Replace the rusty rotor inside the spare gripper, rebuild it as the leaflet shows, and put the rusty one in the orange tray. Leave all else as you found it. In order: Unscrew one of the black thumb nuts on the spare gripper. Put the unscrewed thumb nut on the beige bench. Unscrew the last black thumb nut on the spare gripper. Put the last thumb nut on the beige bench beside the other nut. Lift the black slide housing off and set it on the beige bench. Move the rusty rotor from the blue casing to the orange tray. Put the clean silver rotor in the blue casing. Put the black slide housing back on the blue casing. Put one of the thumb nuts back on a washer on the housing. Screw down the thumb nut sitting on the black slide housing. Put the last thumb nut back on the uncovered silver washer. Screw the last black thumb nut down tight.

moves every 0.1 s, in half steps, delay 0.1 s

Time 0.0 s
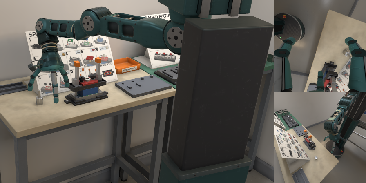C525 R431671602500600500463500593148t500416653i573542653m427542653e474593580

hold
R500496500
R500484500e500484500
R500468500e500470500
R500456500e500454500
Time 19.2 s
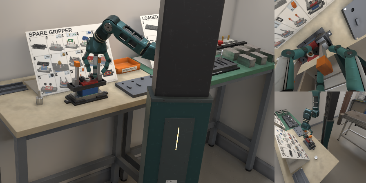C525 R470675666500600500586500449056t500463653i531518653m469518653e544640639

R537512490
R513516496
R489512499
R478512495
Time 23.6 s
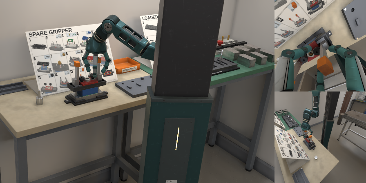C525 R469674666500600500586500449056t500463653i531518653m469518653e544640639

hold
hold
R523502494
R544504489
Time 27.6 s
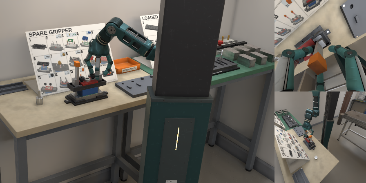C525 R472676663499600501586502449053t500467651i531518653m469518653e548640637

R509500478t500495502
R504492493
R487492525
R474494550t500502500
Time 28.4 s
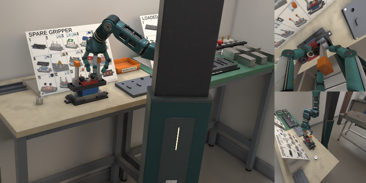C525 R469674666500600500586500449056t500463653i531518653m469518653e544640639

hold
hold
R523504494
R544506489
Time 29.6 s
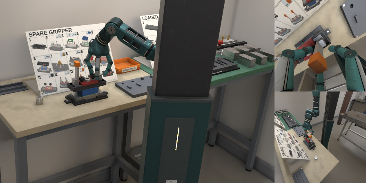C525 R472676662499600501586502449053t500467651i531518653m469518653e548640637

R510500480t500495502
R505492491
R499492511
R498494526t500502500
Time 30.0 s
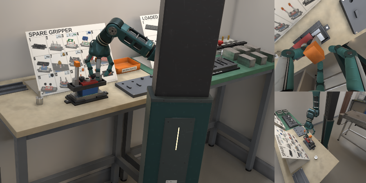C525 R473675658499600501586501449057t500461654i531518653m469518653e549640637

R510500528t500503499
R522504523
R519510512
R505516503
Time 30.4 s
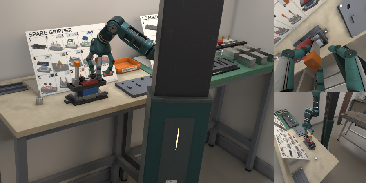C525 R476675664500600500586500449056t500464653i531518653m469518653e550640637

R489512499
R479510496
R476510485t500497501
R482510475t500495502
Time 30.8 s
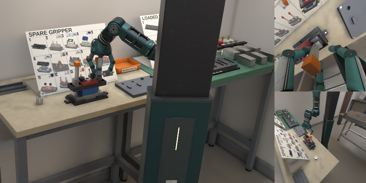C525 R474676664499600501586501449053t500468651i531518653m469518653e549640637

R494510468t500494502
R507508470t500494502
R508500480t500494502
R503492490
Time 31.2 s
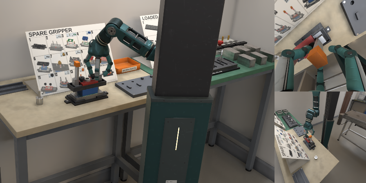C525 R473675660498600502586502449056t500463652i531518653m469518653e549640637

R497492510
R498494526t500502500
R512500529t500503499
R522504523t500503499
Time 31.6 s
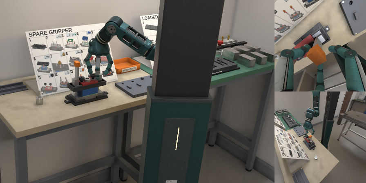C525 R473674661500600500586500449058t500460653i531518653m469518653e548640637

R519510512
R505514503
R489512499
R479510496
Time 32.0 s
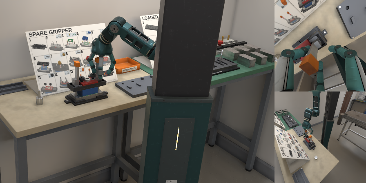C525 R476675664499600500586501449056t500464652i531518653m469518653e550640637

R476510485
R482510475
R494510468t500495502
R507508470
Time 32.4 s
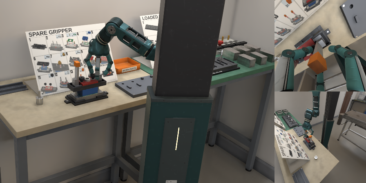C525 R472676663499600501586502449054t500467651i531518653m469518653e548640637

R508498480t500495503
R504492493t500497502
R487492525t500500501
R476494551t500502499
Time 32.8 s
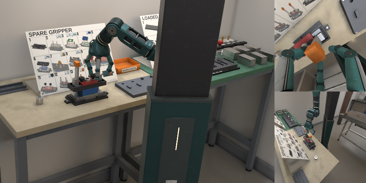C525 R473675659499600501586501449058t500461654i531518653m469518653e549640637

R481498540t500503499
Rt500502499
hold
R503500499
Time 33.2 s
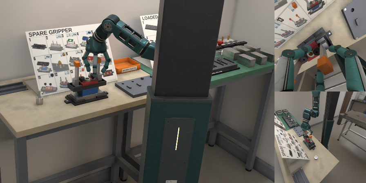C525 R469674666500600500586500449056t500463653i531518653m469518653e544640639

R505500498
R523502494
R541504490
R533512493
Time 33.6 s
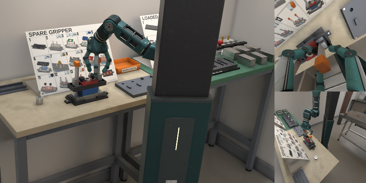C525 R472674665500600500586500449056t500463653i531518653m469518653e546640638

R512516495
R490514497
R479512496
R476512485
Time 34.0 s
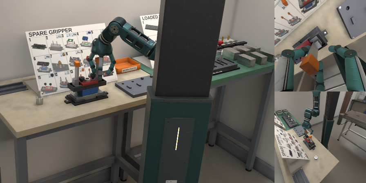C525 R475675664499600501586502449055t500465652i531518653m469518653e550640637

R482510475
R496510469
R507508470t500496502
R509500478t500496502
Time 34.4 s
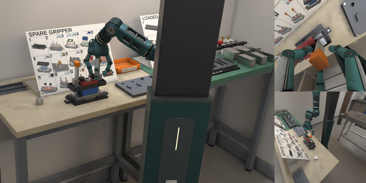C525 R472675661498600501586502449055t500465652i531518653m469518653e548640637

R505492491t500498501
R501492512
R500494527t500502499
R510500528
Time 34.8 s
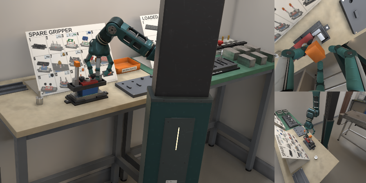C525 R473674659500600501586501449057t500461653i531518653m469518653e549640637

R520504522
R519512512
R505516503
R489512499
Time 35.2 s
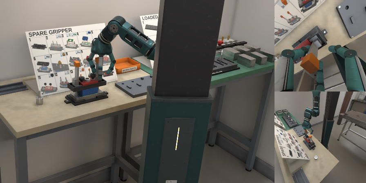C525 R476675664500600500586500449056t500463652i531518653m469518653e550640637

R479512496
R476510485
R482510475
R494510468t500495502
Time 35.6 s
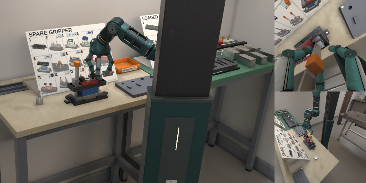C525 R473675664499600501586502449054t500467651i531518653m469518653e548640637

R507508470
R509500478t500496502
R505492491
R499492511
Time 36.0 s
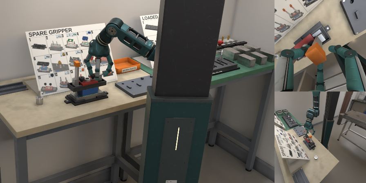C525 R473675659499600501586502449057t500461653i531518653m469518653e549640637

R500494527t500501500
R512500529t500502500
R522504523t500502499
R519510512
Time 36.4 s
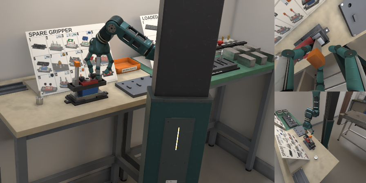C525 R474674663500600500586500449057t500462653i531518653m469518653e548640637

R505516503
R488514498
R478512495
R476510485
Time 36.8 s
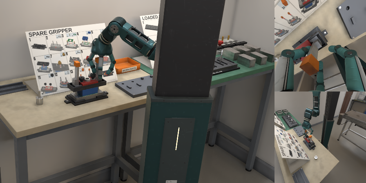C525 R475675664499600501586501449054t500466651i531518653m469518653e550640637

R482510475t500495502
R494510468
R508508468t500494503
R511500479
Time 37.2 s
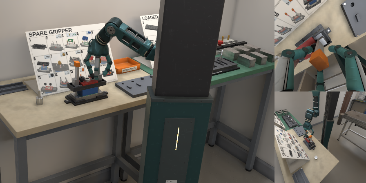C525 R472675661499600501586502449054t500466651i531518653m469518653e548640637

R504492493t500497502
R487492525
R474494550t500502500
R481498540t500503499
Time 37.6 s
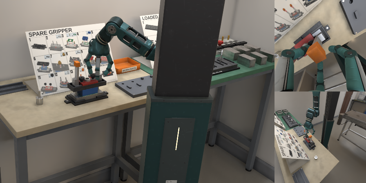C525 R471674662500600500586500449058t500460654i531518653m469518653e545640638

R493500517
Rt500502499
hold
hold
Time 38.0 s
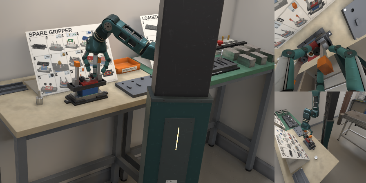C525 R469674666500600500586500449056t500463653i531518653m469518653e544640639

hold
R523502494
R545504487
R537508490
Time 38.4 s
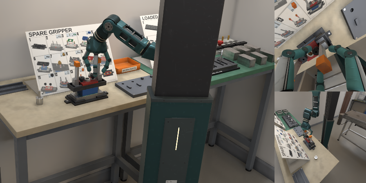C525 R471674665500600500586500449056t500464653i531518653m469518653e546640638

R512512495
R489510499
R478508495
R473508486
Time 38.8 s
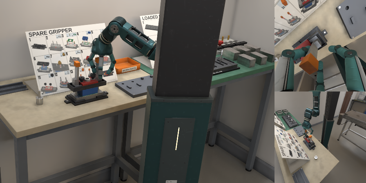C525 R475675664499600501586501449055t500465652i531518653m469518653e550640637

R481506476t500496501
R497506471
R508506472t500495502
R509498482t500496501
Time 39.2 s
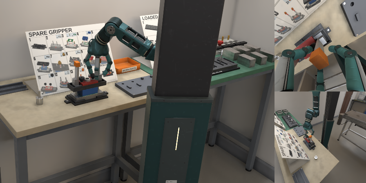C525 R472675661499600501586501449055t500465652i531518653m469518653e548640637

R505492494
R499492511
R498496526t500502500
R510502528
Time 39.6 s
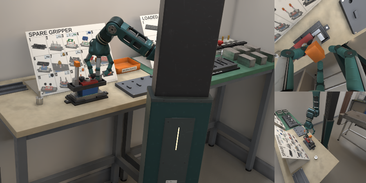C525 R473674659500600500586501449057t500461653i531518653m469518653e549640637

R520504522
R519508512
R505512503
R489510499
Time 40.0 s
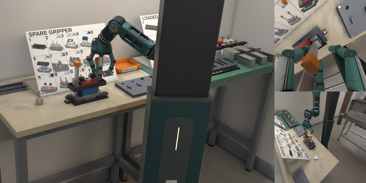C525 R476675664500600500586500449056t500463653i531518653m469518653e550640637

R479510493
R476510485t500499500
R483508477
R496506473t500499500
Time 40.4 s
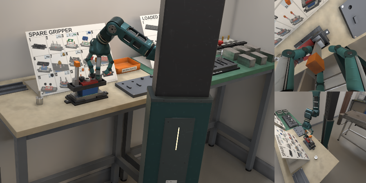C525 R473676663499600501586501449056t500464653i531518653m469518653e548640637

R509502473
R514494482t500502500
R506486497
R489490526t500504500
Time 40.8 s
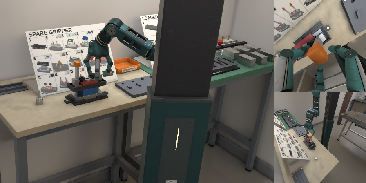C525 R473675659499600501586501449058t500461653i531518653m469518653e549640637

R476496551
R481500540t500501500
R492498516t500499500
hold
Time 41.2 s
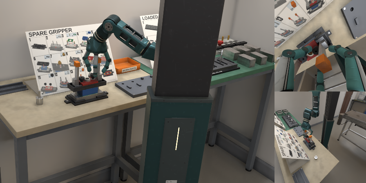C525 R470674666500600500586500449055t500464653i531518653m469518653e544640639

hold
hold
hold
R499498502500504500500t500506500i495497500m505497500
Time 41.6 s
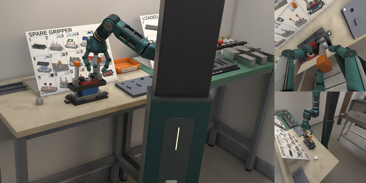C525 R470673666500600500586500449056t500463653i531518653m469518653e544640639

R499496502500510500500
R500496500500520500500t500506500i495497500m505497500
R503498499500528500500t500505499i494496498m506496498
R503500499500534500500t500515494i481489491m519489491
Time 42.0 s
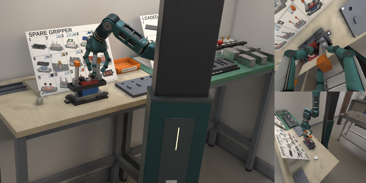C525 R470673666500600500582500442045t500469653i527515653m473515653e543640639

R502500501500536500500t500505499i494496498m506496498
R499500502500538500500t500498501i504502502m496502502
R497500501501540498500t500492503i510506504
R496500500501540498500i508505503
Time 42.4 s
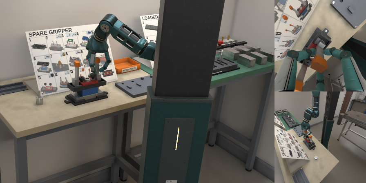C525 R470673666500600500564500423027t500476651i519511650m482510650e541640639

R494500499500538500500t500498501i503501501
R491500500500538500500
R491500500500538500500i499499500
R489500499500536500500
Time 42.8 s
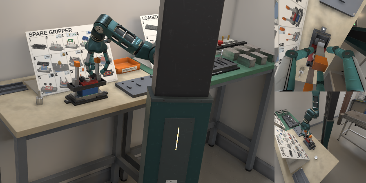C525 R469673666500600500539500408041t500471653i526515653m476514652e536639639

R489502499500532500500
R491506500501526498500
R496514500501518498500
R498522499500510500500
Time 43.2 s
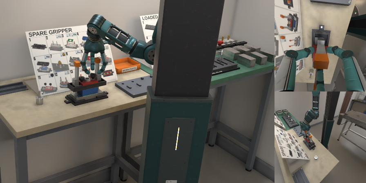C525 R466674666500600501514501401041t500471653i525514653m476514652e530638640

R500526500
R502516501
hold
R500500500
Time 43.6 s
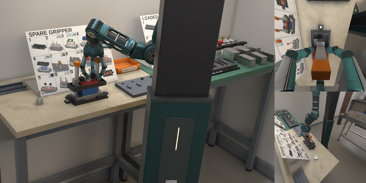C525 R466678666500600500511500401041t500471653i525514653m476514652e531638639

hold
Rt500504500i497498500m502499500
Rt500509500i492495500m507496500
Rt500513500i489494500m510494500
Rt500502499i497498499m502499499
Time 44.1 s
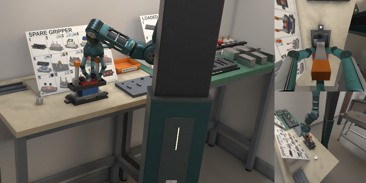C525 R466678666500600500511500401027t500479653i519511653m481511653e531638639

Rt500506497i492496496m507496497
Rt500509495i488493493m511494494
Rt500513496i485492493m514492494
Rt500511496
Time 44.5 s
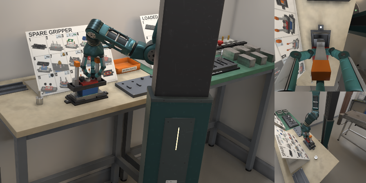C525 R466678666500600500511500401020t500482651i516509651m484509651e531638639

R500500500
hold
hold
hold
R500486500
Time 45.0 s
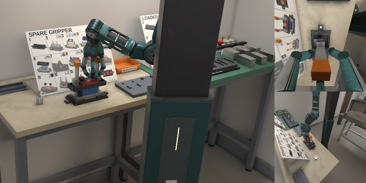C525 R466678666500600500511500401020t500483652i516509652m484509652e531638639

R500474500
R499474497500494500500
R497482496498490499500
R497490496498488499500
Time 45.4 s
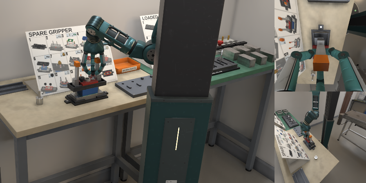C525 R466674666500600500513501401020t500483652i516509652m484509652e531638640

R497496496500486500500
R498500495500484500500
R497500494500484500500
R497498494500484500500
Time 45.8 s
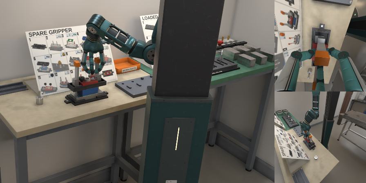C525 R466673665500600500523500403020t500483652i516509652m484509652e531638639

R497498494500484500500
R497500494500484500500
R497500494500484500500i486492493m513494494
R499500488500482500500m513494494
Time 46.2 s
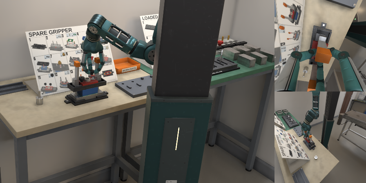C525 R465673663500600500534500406020t500483652i516509652m484509652e532638639

R501500480499480502500m513494494
R508500463499478502500m513494494
R514500447500474500500m513494494
R518504435500470500500m513494494
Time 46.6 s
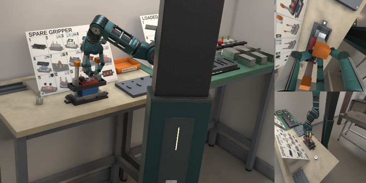C525 R465673659500600500548500412020t500483652i516509652m484509652e535639638

R516508431500470500500m513494494
R510520433500470500500m513494494
R503536438498470499500m513494494
R496558446498472499500m513495494
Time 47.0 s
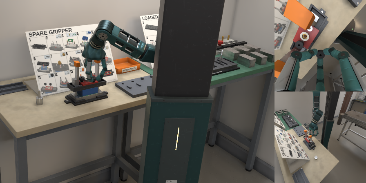C525 R468675645500600501566501425020t500483652i516509652m484509652e542640636

R492576455499476502500m513495494
R494582472499484502500m513495494
R498580487m513495494
R500566496m513495494
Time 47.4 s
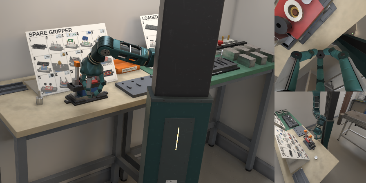C525 R467690635500600501578500438020t500483652i516509652m484509652e545640636

R501548498m513495494
R500530500m513495494
R499518502m514495494
Rm514495494
